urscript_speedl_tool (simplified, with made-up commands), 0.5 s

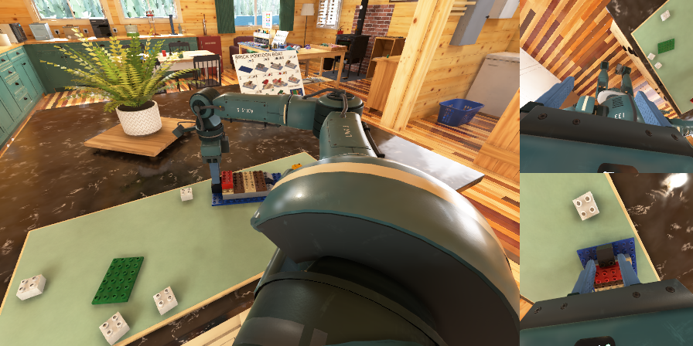R -127 388 548, 0 100 0, -13 0 99, 41. L -326 -25 -110, 0 100 0, 44 0 90, 110. Base. Head -64 35. Camera 462, 0 57 82, 100 0 0

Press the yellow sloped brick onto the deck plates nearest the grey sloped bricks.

right: speedl(in_tool([-0.139, 0.040, -0.027, 0.00, 0.00, 0.69]), a=5)
right: rq_move(149)
left: speedl(in_tool([0.000, 0.000, 0.000, 0.00, 0.00, 0.00]), a=5)
left: rq_move(0)
set_base([0.000, 0.000, 0.000])
set_head([0.00, 0.00])
